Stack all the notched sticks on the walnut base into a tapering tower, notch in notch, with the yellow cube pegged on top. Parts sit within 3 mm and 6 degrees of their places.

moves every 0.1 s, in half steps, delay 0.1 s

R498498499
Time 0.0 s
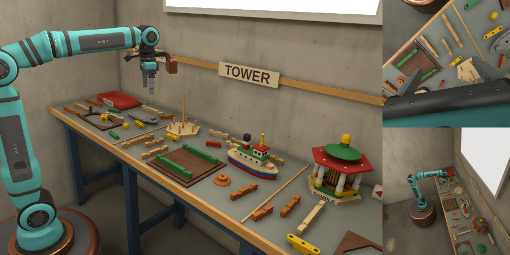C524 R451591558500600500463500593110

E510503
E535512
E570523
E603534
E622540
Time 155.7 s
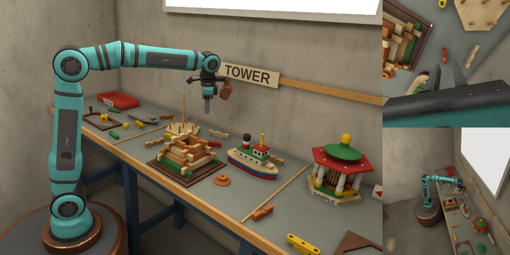C524 R520616565503600508505492600026

R550502577506544501500
R547508576506544501500
R546518573506542500500
R538534563504536501500
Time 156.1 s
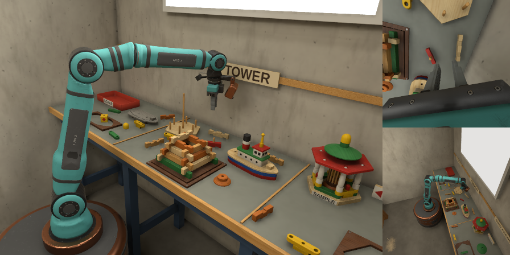C524 R529617579505599510532489594026

R534550551504530500500
R522576536503520501500
R513596525
R507602517502504499500
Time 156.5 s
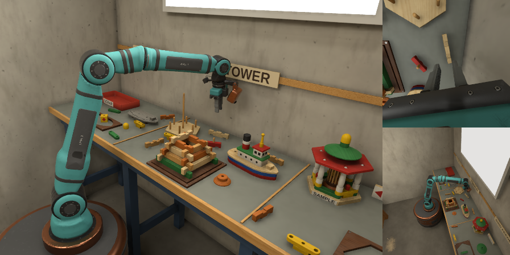C524 R535625589507599512550487585026

R506594510
R504568507
R502546503
hold
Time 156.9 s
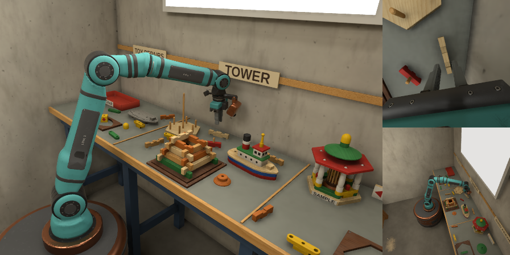C524 R537643591507599512552486584026

R499506498
R499498498
hold
hold
hold
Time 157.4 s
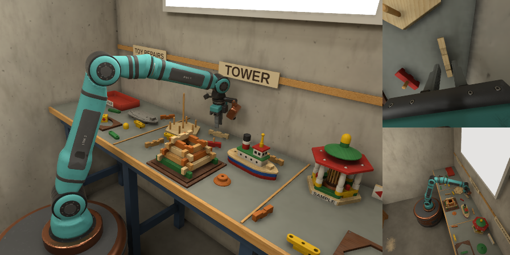C524 R537645592507599512552486584026

hold
R499496498
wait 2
R501510497
R502524496
R503540498498500501500
R504544502
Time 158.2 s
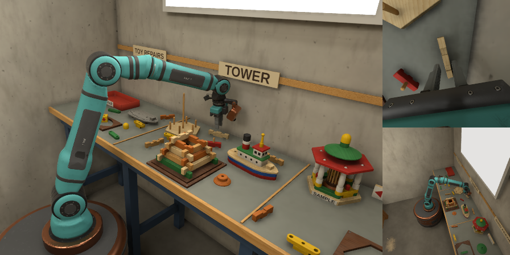C524 R538648591507599512552486584026

R502544503
R502536503
R501526502
R499518503
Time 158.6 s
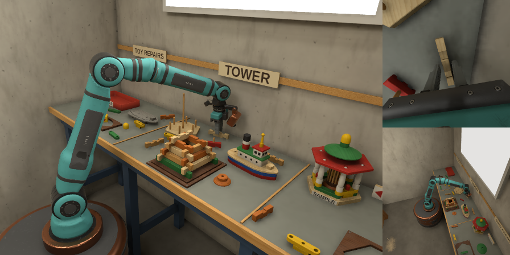C524 R538656592507599511552487585026

hold
hold
R499498498
R499498498502500499474
R499498498
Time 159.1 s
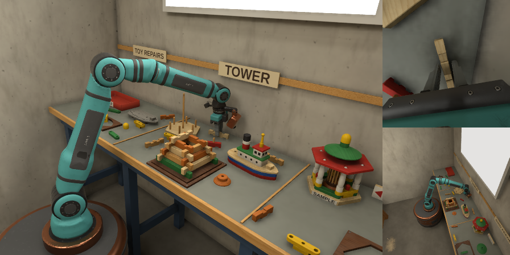C524 R538658592507599511552487585026

hold
hold
R499490498
R498480497
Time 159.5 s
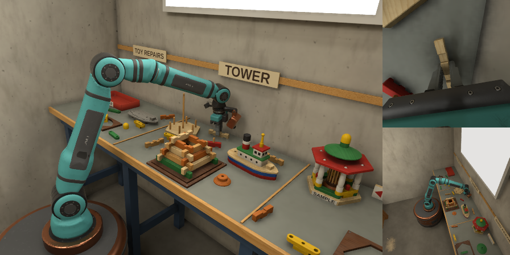C524 R538658592507599512552486584015

R496460493
R493436493
R491410489
R492392486
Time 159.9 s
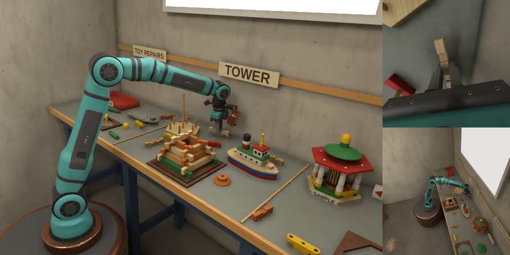C524 R538654592507599512552486584015

R490390483
R490402480497496499500
R485426472497490499500
R480448459496482500500
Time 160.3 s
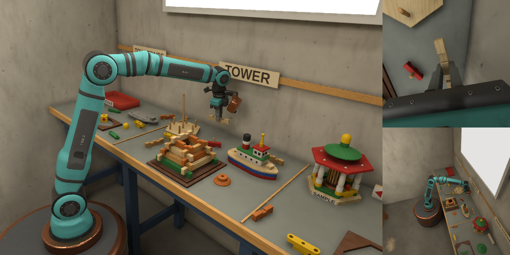C524 R537634589507599512551486585015

R472460440497472499500
R466466425495464498500
R463470414495458498500
R459470411493456499500
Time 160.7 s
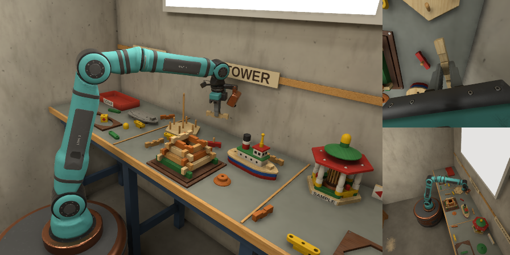C524 R532626580506599511538488592015

R459472410493456498500
R458472410493456498500
R459474410494456499500
R459476410494456501500
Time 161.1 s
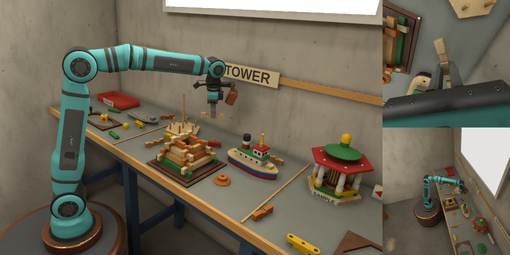C524 R525622564505600508511491599015

R460478410494456500500
R460482409494456500500
R458484410494456499500
R460486410494456501500
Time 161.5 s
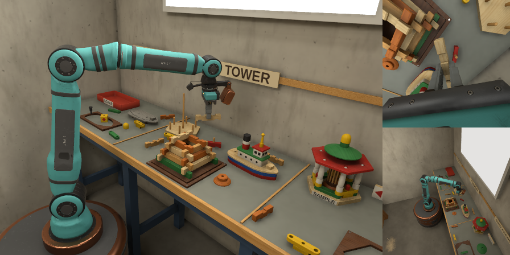C524 R519618548503600506484495599015

R459490410494456501500
R461492410493456502500
R459498411493456502500
R459504413495456502500
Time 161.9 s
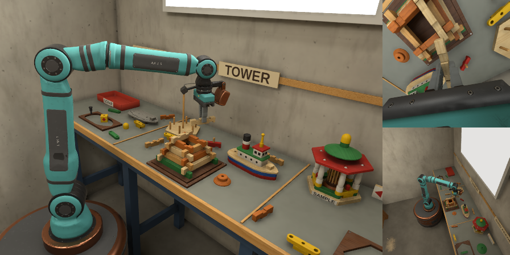C524 R512616532502600503458498591015

R461512414496458503500
R464518422496462502500
R471520439496470502500
R479518459497478500500
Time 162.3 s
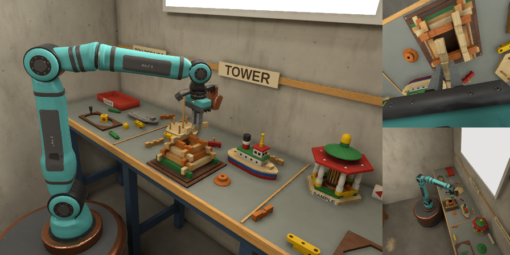C524 R506618518500600501438499578015

R486514476
hold
R497500497500498500500
hold
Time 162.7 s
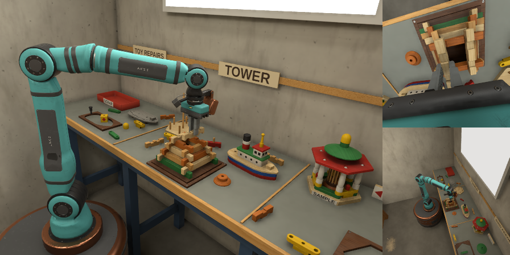C524 R502622511500600500429500570015

hold
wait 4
R496498501
hold
hold
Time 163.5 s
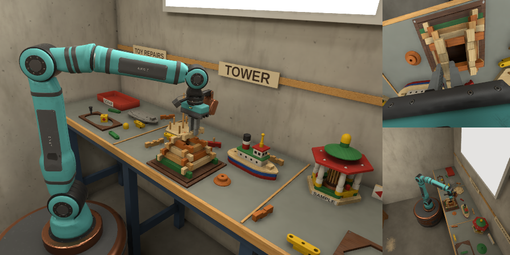C524 R502622511500600500428500569015

hold
R500512500496500496500
R500528500493502493500
R497536500
R497532500
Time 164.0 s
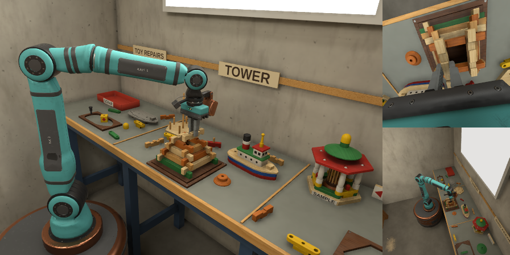C524 R502623511501600499428501569015

R497524500
R500518500
R499512499
R497508500499500499511
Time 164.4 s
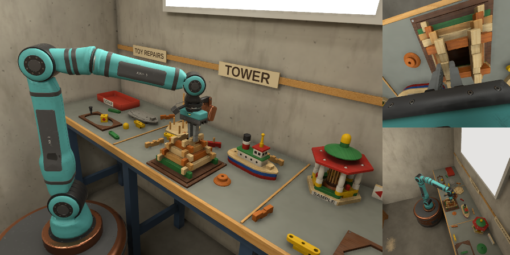C524 R502629511503600497429504570015

R497504500
hold
hold
hold
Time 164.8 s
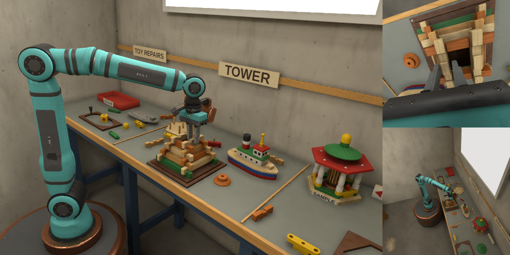C524 R502631511503600496429505570026

R497488500
R496476501
R491458508
R483448517
R466446536501502501500
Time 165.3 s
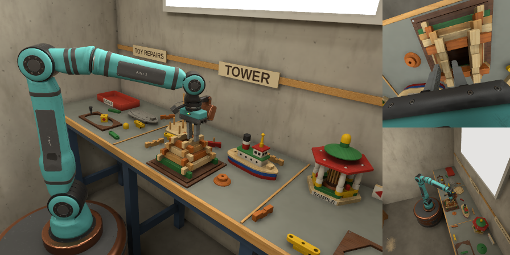C524 R502627511503600496429505570026

R449452556501504501500
R429464576501506501500
R419476586501506501500
R415488593501506501500
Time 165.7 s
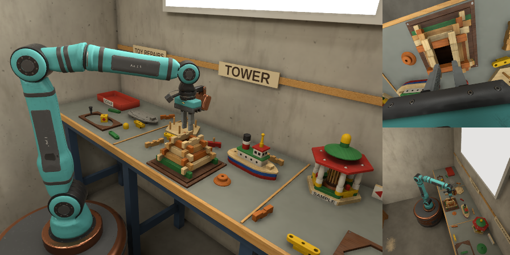C524 R494619520503600497430504571026

R416494594504506501500
R415498593504508501500
R414502592503508503500
R414510592503508503500
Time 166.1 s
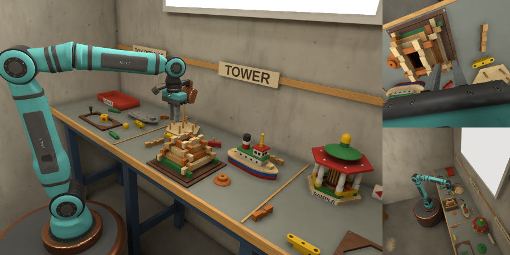C524 R480618536502600498433503574026

R417520592503506503500
R423534584504506501500
R431550575
R447574557502504501500
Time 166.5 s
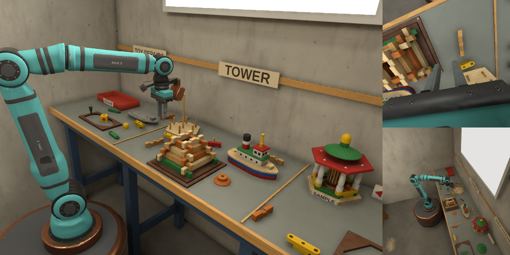C524 R465621552501600498436502577026

R460592542502504501500
R477598522
R487590510
R494566501
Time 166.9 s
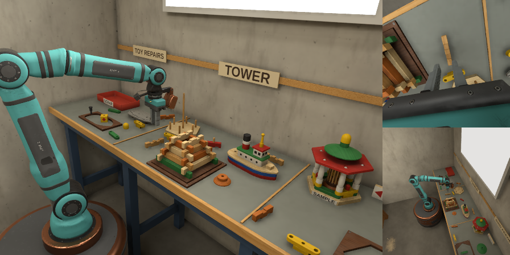C524 R458633561500600499438501578026

R498544499
R498520499
hold
hold
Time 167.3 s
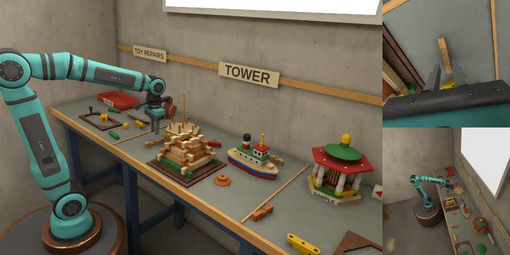C524 R457645561500600499438501578026

hold
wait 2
R501498498
hold
hold
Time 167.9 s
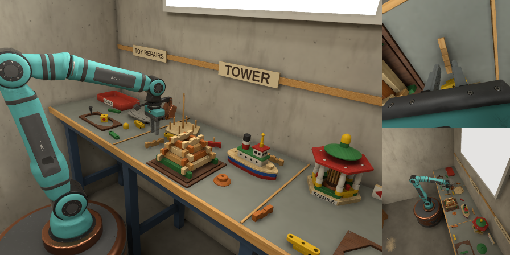C524 R457646561500600499438501578026

hold
R495512496502498501500
R494526495
R494540495
R497544497
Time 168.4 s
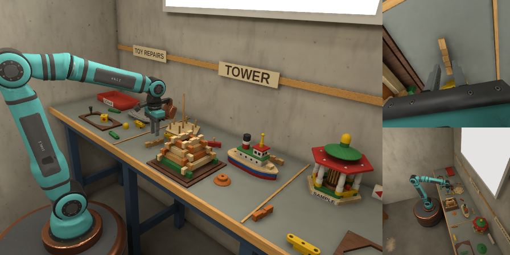C524 R457648561500600500437500578026

R498542499
R498536499
R497526500
R496520499
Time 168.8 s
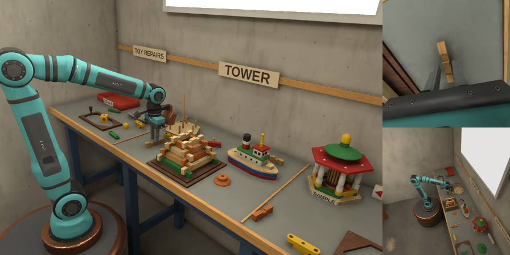C524 R457655561500600500437500578026

hold
hold
hold
R498498499500500500474
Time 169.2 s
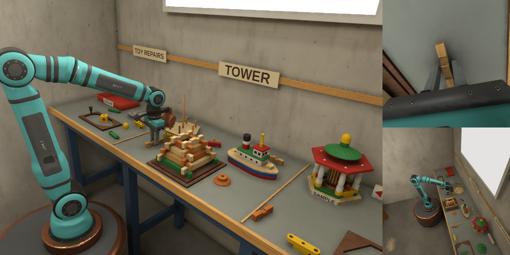C524 R456658561500600500437500578026

hold
hold
hold
R500492500
R500482500
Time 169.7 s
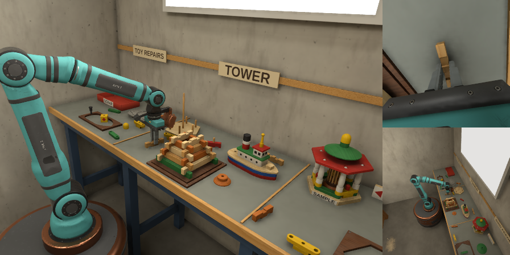C524 R456658561500600500437500578015

R503462497500504500500
R508438491500510500500
R519416479500520500500
R532404469500530500500
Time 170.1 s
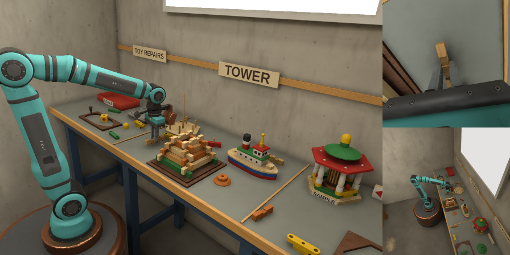C524 R457653560499600500439500579015

R541404460500538500500
R547412457500544500500
R548424456498546499500
R547434456498546499500
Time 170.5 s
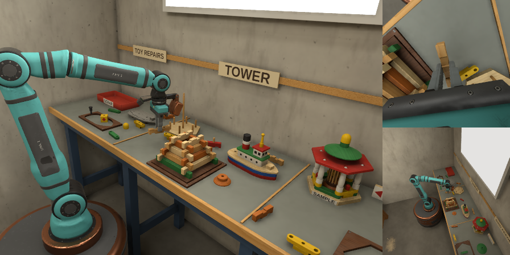C524 R464636554499600501457499590015

R547440456498544499500
R547444456500544500500
R547450456498544500500
R545458457498544500500
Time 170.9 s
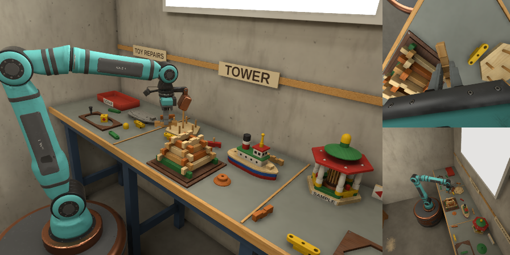C524 R471627547499600501481499598015

R546464456498544500500
R545470457500546500500
R546476456500546498500
R547482456500544498500
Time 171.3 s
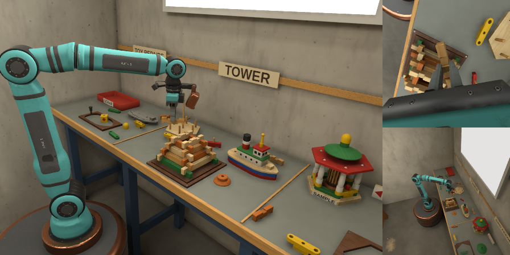C524 R480619540499600500508500600015

R546488456498544498500
R546492457498544501500
R546498457498546501500
R547502456500544500500
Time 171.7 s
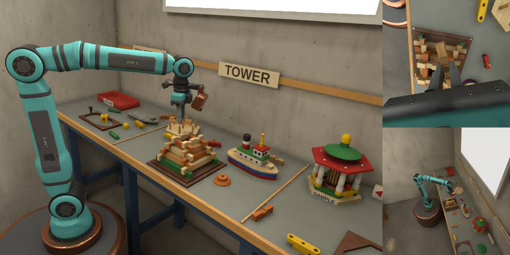C524 R488616532500600501536500593015

R544504458499542498500
R538508463499538498500
R528508471499530498500
R520508480500522500500
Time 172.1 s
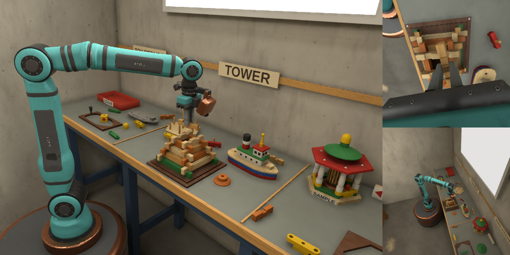C524 R498617523500600500562500579015

R511506488500512500500
hold
hold
hold
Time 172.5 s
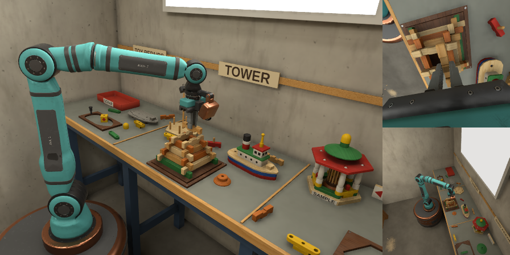C524 R501619521500600501570500572015

hold
hold
hold
R496496501
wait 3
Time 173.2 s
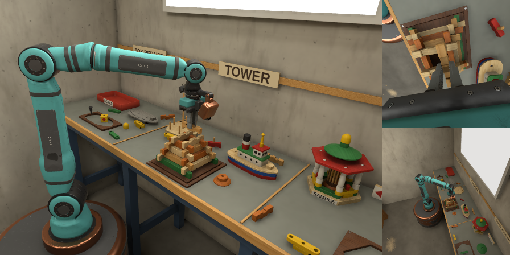C524 R501619521500600500569500572015

hold
R500510500
R500522500499500499500
R500532500
R499530501
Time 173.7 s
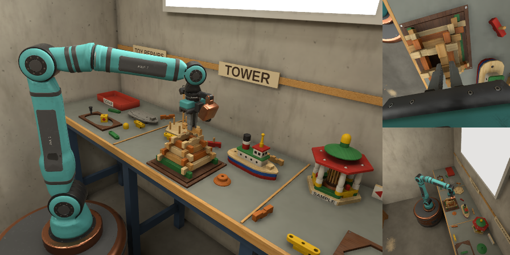C524 R501621521500600500569500572015

R497524500
R497518500
R499512499
R499508501500500500511
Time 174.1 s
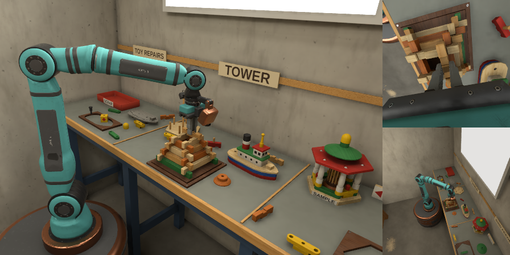C524 R501626521500600500569500572015

hold
R497500500
hold
R499496499
